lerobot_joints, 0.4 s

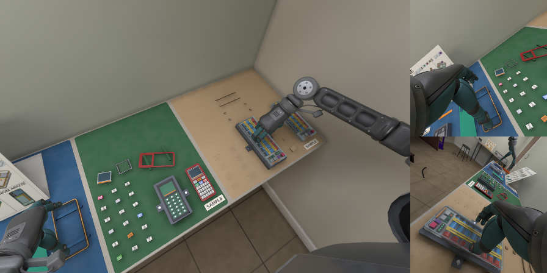R joints -16 57 0 104 92 -76 -86, 350 -373 884, 0 0 -100, 0 100 0, 57, tips 15 11 124, 24 83 126, 6 83 125, -10 40 66. L joints -31 46 9 142 26 -71 32, 368 312 980, 0 1 -100, -100 0 0, 96, tips 15 12 123, 21 -106 124, 4 -106 125, -13 -107 122. Torso joints 452. Base. Camera 184 50 1499, 39 -30 -87, -51 -86 7
{"right_j1.pos": -15.8, "right_j2.pos": 57.1, "right_j3.pos": -0.1, "right_j4.pos": 103.5, "right_j5.pos": 91.9, "right_j6.pos": -76.4, "right_j7.pos": -85.6, "right_grip.pos": 59, "right_thumb_x.pos": 14.8, "right_thumb_y.pos": 11.2, "right_thumb_z.pos": 124.4, "right_index_x.pos": 24.0, "right_index_y.pos": 82.9, "right_index_z.pos": 125.8, "right_middle_x.pos": 6.3, "right_middle_y.pos": 83.1, "right_middle_z.pos": 125.1, "right_ring_x.pos": -9.9, "right_ring_y.pos": 40.3, "right_ring_z.pos": 66.0, "left_j1.pos": -30.8, "left_j2.pos": 46.1, "left_j3.pos": 9.0, "left_j4.pos": 141.9, "left_j5.pos": 25.7, "left_j6.pos": -70.6, "left_j7.pos": 31.9, "left_grip.pos": 100, "left_thumb_x.pos": 15.0, "left_thumb_y.pos": 12.0, "left_thumb_z.pos": 123.1, "left_index_x.pos": 21.1, "left_index_y.pos": -105.6, "left_index_z.pos": 124.2, "left_middle_x.pos": 4.0, "left_middle_y.pos": -106.2, "left_middle_z.pos": 125.3, "left_ring_x.pos": -12.6, "left_ring_y.pos": -106.9, "left_ring_z.pos": 121.5, "t1.pos": 452.3, "forward.pos": 0.0, "left.pos": 0.0, "turn_left.pos": 0.0}

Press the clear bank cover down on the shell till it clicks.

{"right_j1.pos": -16.0, "right_j2.pos": 56.9, "right_j3.pos": -0.1, "right_j4.pos": 103.4, "right_j5.pos": 91.7, "right_j6.pos": -76.1, "right_j7.pos": -85.5, "right_grip.pos": 87, "right_thumb_x.pos": 15.4, "right_thumb_y.pos": -2.5, "right_thumb_z.pos": 124.2, "right_index_x.pos": 24.0, "right_index_y.pos": 96.0, "right_index_z.pos": 125.7, "right_middle_x.pos": 6.3, "right_middle_y.pos": 96.4, "right_middle_z.pos": 124.9, "right_ring_x.pos": -9.9, "right_ring_y.pos": 40.3, "right_ring_z.pos": 65.8, "left_j1.pos": -30.8, "left_j2.pos": 46.1, "left_j3.pos": 9.0, "left_j4.pos": 141.8, "left_j5.pos": 25.7, "left_j6.pos": -70.6, "left_j7.pos": 31.9, "left_grip.pos": 100, "left_thumb_x.pos": 15.0, "left_thumb_y.pos": 12.0, "left_thumb_z.pos": 123.1, "left_index_x.pos": 21.1, "left_index_y.pos": -105.6, "left_index_z.pos": 124.2, "left_middle_x.pos": 4.0, "left_middle_y.pos": -106.2, "left_middle_z.pos": 125.3, "left_ring_x.pos": -12.6, "left_ring_y.pos": -106.9, "left_ring_z.pos": 121.5, "t1.pos": 452.3, "forward.pos": 0.0, "left.pos": -0.2, "turn_left.pos": 0.0}
